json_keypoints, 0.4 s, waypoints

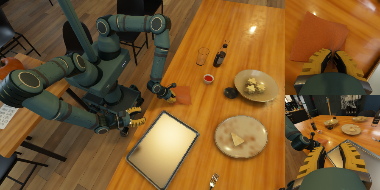R 493 -246 232, 69 68 -25, 70 -72 0, 36. L 576 32 26, 58 28 -76, 44 -90 0, 7. Camera 699 -503 941, -30 44 -85, 90 44 -9
{"right": {"points": [409.6, -327.0, 261.8, 473.4, -225.9, 232.1, 512.4, -265.8, 232.2]}, "left": {"points": [506.2, -2.6, 117.9, 581.6, 19.6, 26.2, 569.7, 43.7, 26.2]}}

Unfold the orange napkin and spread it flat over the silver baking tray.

{"right": {"points": [409.6, -326.9, 261.8, 473.8, -226.2, 232.1, 512.1, -265.5, 232.2]}, "left": {"points": [505.7, -0.4, 139.6, 581.0, 21.7, 47.8, 569.1, 45.9, 47.8]}}
